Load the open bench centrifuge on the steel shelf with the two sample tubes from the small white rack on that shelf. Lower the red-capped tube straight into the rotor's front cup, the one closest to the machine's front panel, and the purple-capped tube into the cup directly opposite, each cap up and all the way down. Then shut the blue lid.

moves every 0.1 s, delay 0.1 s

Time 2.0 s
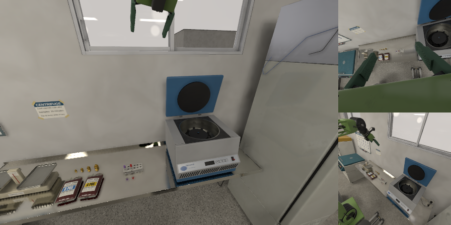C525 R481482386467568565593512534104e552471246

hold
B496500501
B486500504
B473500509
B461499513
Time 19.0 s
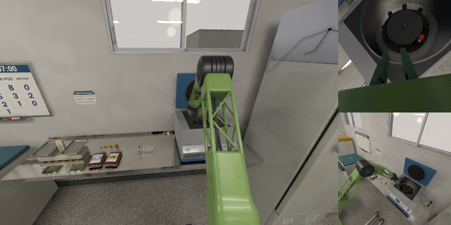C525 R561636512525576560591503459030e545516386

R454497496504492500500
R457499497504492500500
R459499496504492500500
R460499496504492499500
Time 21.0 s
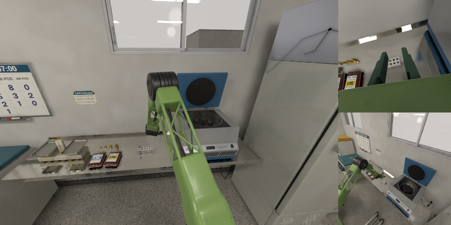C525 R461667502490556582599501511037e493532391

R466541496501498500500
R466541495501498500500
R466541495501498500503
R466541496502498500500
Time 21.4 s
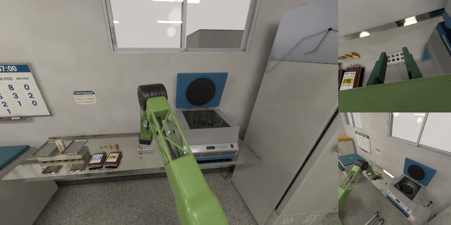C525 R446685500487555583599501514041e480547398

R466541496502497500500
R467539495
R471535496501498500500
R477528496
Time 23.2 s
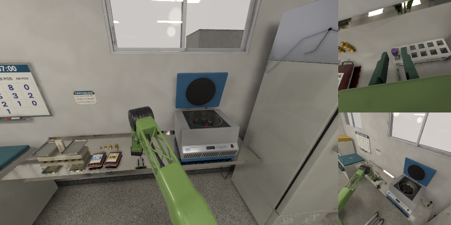C525 R423718509484553583598500519032e461582408

R498508512
R499504507500500500497
hold
hold
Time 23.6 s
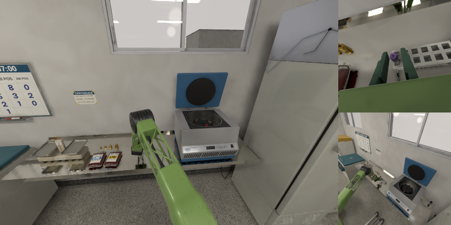C525 R422721514484553583598500519029e461587410

R500501500500500500471
R500501500
hold
hold
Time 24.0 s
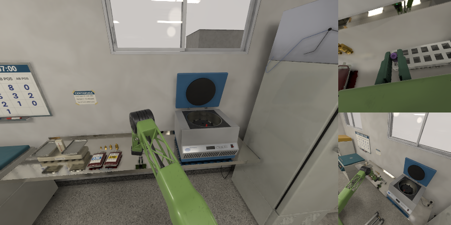C525 R422721514484553583598500519015e461587410

hold
hold
R500491500
R500481500
R500470500
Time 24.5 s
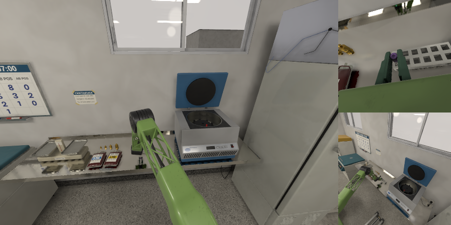C525 R422718513484553583598500519015e461586409

R500465500
R500469500
R500479500
R500491500
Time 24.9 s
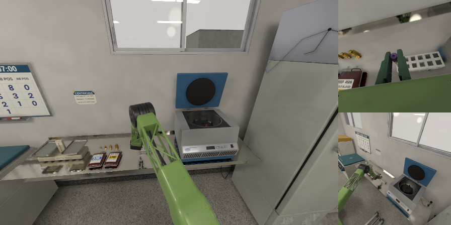C525 R422705514484553583598500519015e463575406

hold
hold
hold
hold
R505492502
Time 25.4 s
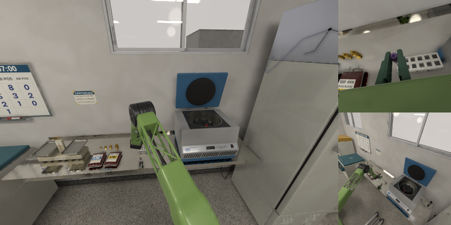C525 R422703513484553583598500519015e464573405

R512483504500502500500
R520472506500503500500
R526465509500504500500
R530459510500505500500
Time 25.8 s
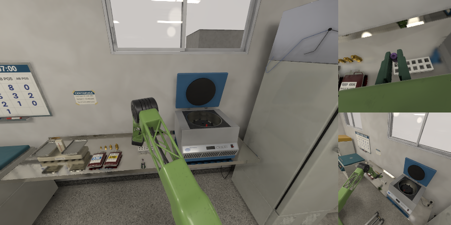C525 R429694516487553584599500516015e468567404

R532457510500506500500
R531456510500506500500
R532456511500506500500
R532456511500505500500
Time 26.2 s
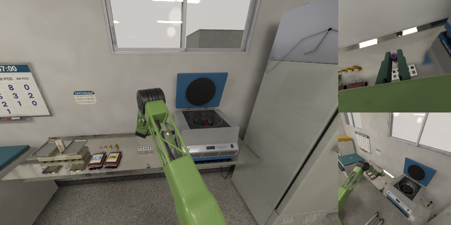C525 R443675520494553585600500507015e477553401

R532457511500505500500
R533457511500506500500
R534458511500506500500
R537461512500506499500
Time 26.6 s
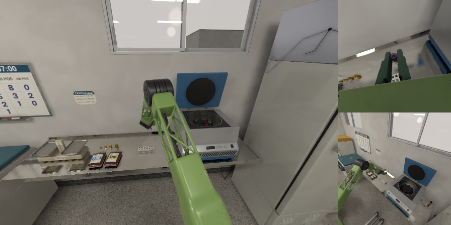C525 R458655525501553585600501499015e487541396

R539463513500506500500
R541466514500506500500
R543468514500506500500
R545471515500506500500
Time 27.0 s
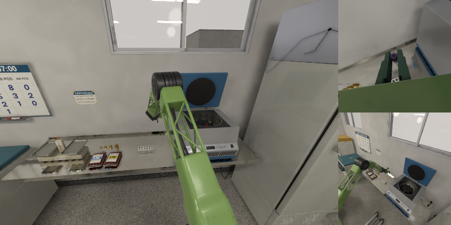C525 R476639531508553584600500490015e497532393

R547474515500506500500
R548479516500506500500
R549482517500506499500
R551485516500507499500
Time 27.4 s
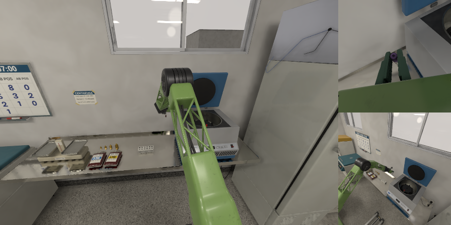C525 R497628538516553583598500481015e508528393

R552487517500507500500
R552492517500506500500
R552495517501506500500
R552497517501506500500
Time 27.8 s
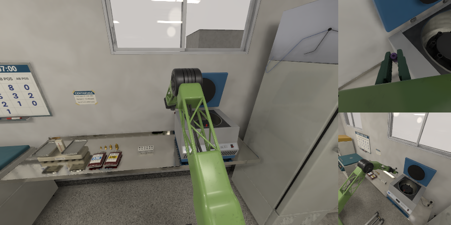C525 R520624545524553581596500472015e519529396

R552499517500505500500
R553501518500505500500
R553500517500506500500
R552500517500506500500
